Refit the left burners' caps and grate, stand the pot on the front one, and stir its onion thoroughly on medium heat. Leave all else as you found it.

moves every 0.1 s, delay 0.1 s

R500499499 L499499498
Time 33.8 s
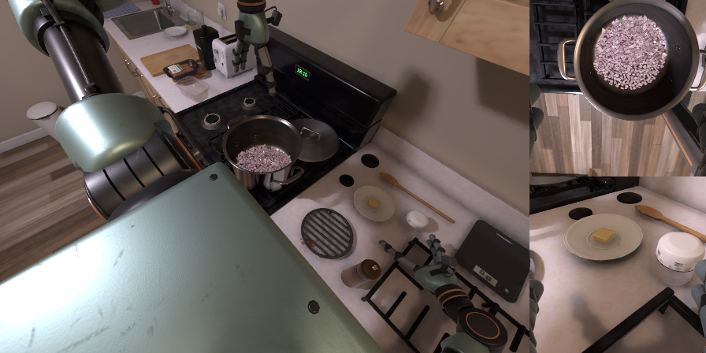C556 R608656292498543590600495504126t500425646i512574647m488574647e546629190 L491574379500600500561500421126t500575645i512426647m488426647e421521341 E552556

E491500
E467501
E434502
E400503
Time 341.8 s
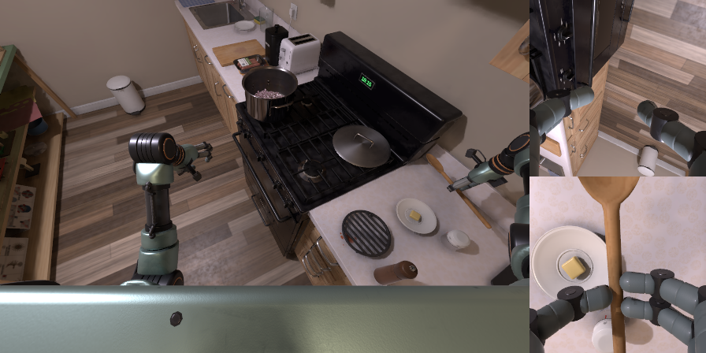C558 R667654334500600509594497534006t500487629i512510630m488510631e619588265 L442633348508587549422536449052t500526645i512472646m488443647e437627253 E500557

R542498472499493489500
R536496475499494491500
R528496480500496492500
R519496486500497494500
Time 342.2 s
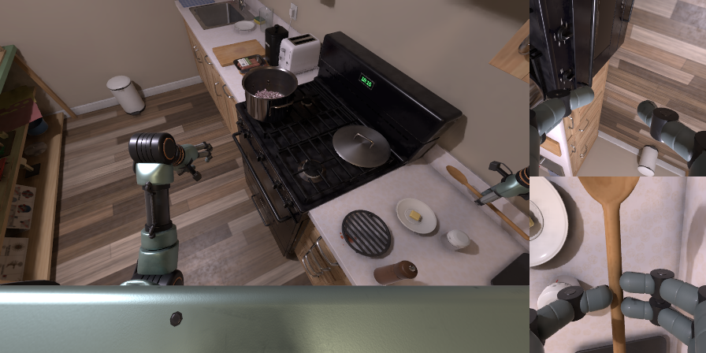C558 R686653322514599509589484544006t500487630i512510630m488510631e624584259 L442633348508587549422536449052t500526645i512472646m488443647e437627254 E500557

R510497491
R504497495500499498500
hold
hold
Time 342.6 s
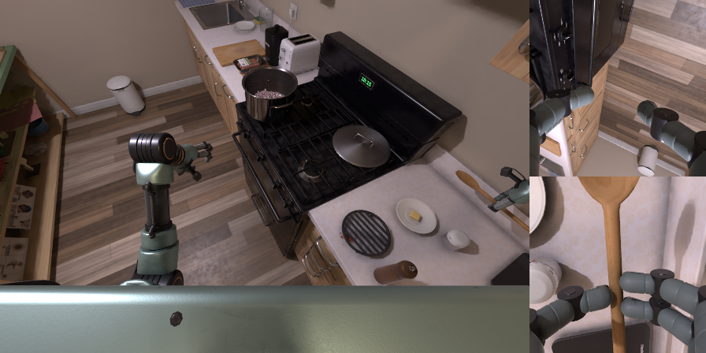C558 R691653319518598510587480545006t500487630i512510630m488510631e625583258 L442633348508587549422536449052t500526645i512472646m488443647e437627254 E500557

hold
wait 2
R497498500 L498500499
hold
hold
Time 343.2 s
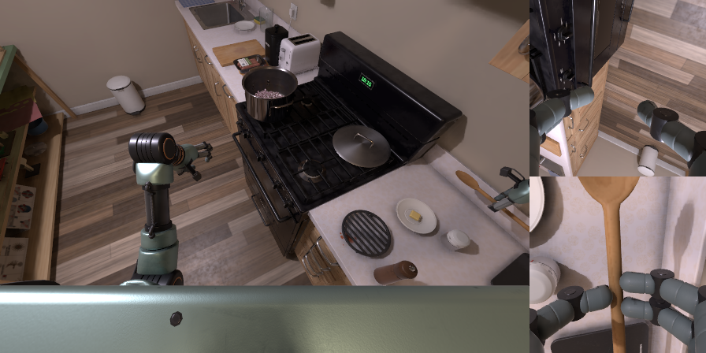C558 R691653319518598510587480546006t500487630i512510630m488510631e625583257 L442633348508587549422536449052t500526645i512472646m488443647e437627254 E500557

L498500499
hold
hold
R499501499 L499502499
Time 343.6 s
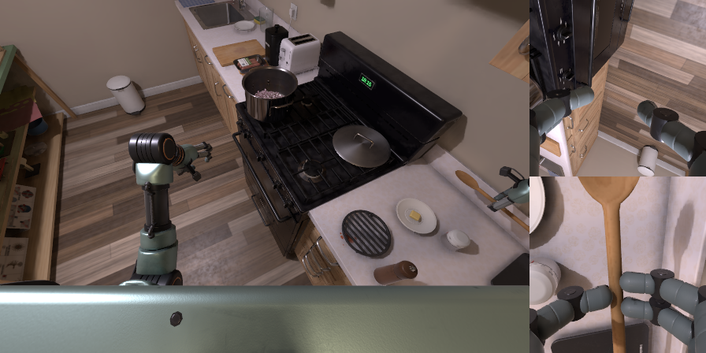C558 R691653320518598510587480546006t500487630i512510630m488510631e625583257 L442633349508587549422536449052t500526645i512472646m488443647e436627254 E500557

R499507499e499508503 L499508499e501508501
R498514498e500517502 L499515499e501517502
R498521498e500523501 L499521499e501523501
R499525498e498523504 L499525499e501523499
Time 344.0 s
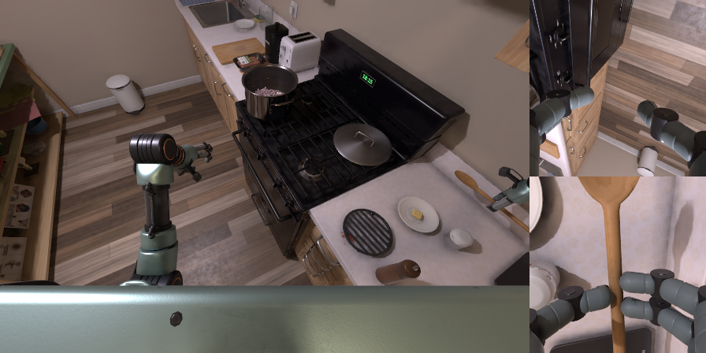C558 R691653320518598509587480546006t500487630i512510630m488510631e625582258 L442634349508587549422536449052t500526645i512472646m488443647e436625253 E500557

R499526499e497524505 L499527499e501523498
R499522498e499522503 L499523499e500522500
R498518499e500521502 L498520499e500521501
R498518499e499521502 L498520499e500521501
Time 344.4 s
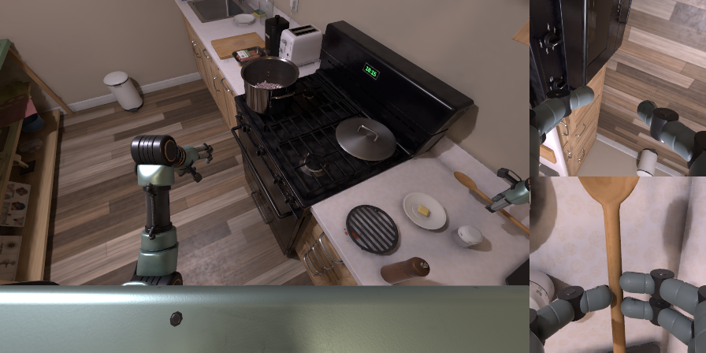C558 R691655319518598509587480546006t500487630i512510630m488510631e624583259 L442635349508587549422536449052t500526645i512472646m488443647e436626253 E500557

R498518499e499521502 L499520499e501521501
R499519498e500521502 L499520499e501521501
R499520498e499522502 L499521499e501522501
R499519499e500521502 L499520498e501522501
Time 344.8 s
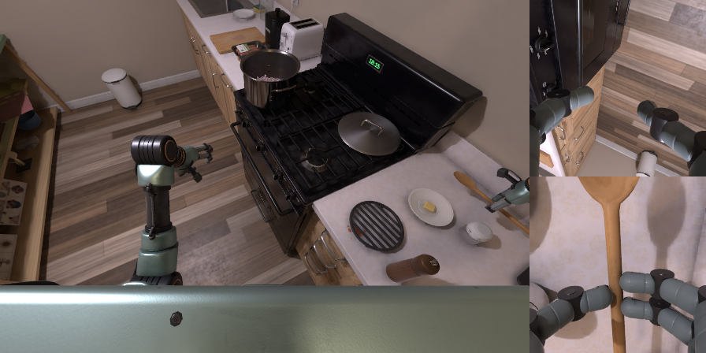C558 R691655319518598509587480546006t500487630i512510630m488510631e624583259 L442635349508587549422536449052t500526645i512472646m488443647e436626253 E500557

R498518499e500521501 L499520498e501521501
R498518499e500521501 L499519499e501521502
R499514498e501519499 L499515499e500520505
R499507498e501513499 L499508499e500514505
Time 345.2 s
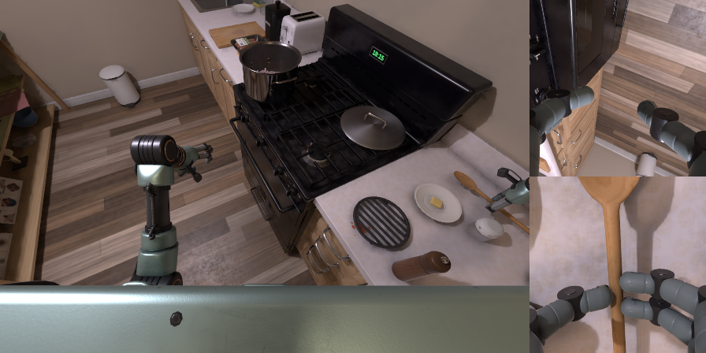C558 R691655320518598510587480546006t500487630i512510630m488510631e624583258 L442635349508587549422536449052t500526645i512472646m488443647e436626253 E500557

hold
hold
hold
hold
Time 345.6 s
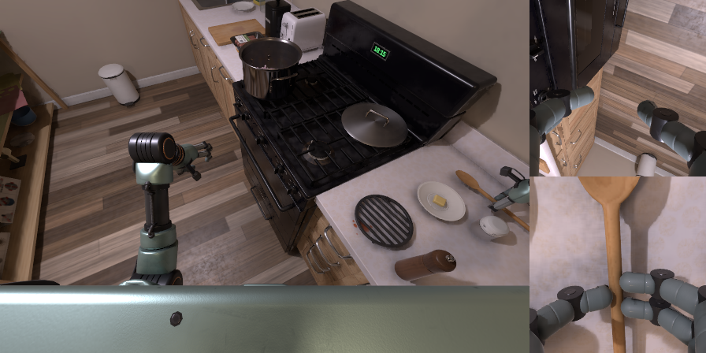C558 R691653319518598509587480546006t500487630i512510630m488510631e625583258 L442633349508587549422536449052t500526645i512472646m488443647e436627254 E500557

hold
R498501499
R499503500
R499506500
R499507500
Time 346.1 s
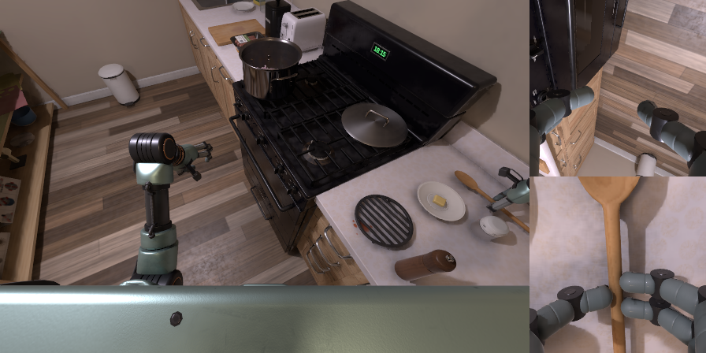C558 R691654320518598510587480546006t500487630i512510630m488510631e624584259 L442633349508587549422536449052t500526645i512472646m488443647e436627254 E500557

R498506500
R498505499500500500500
R499502499
hold
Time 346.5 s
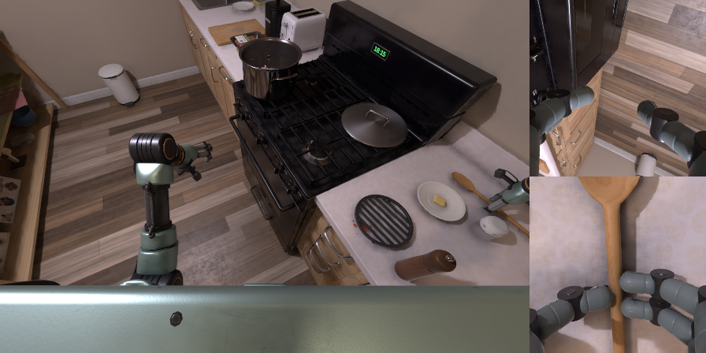C558 R691657320518598509587480546006t500487630i512510630m488510631e623584261 L442633349508587549422536449052t500526645i512472646m488443647e437627254 E500557

hold
hold
hold
hold
R499498498
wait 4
R499499498
hold
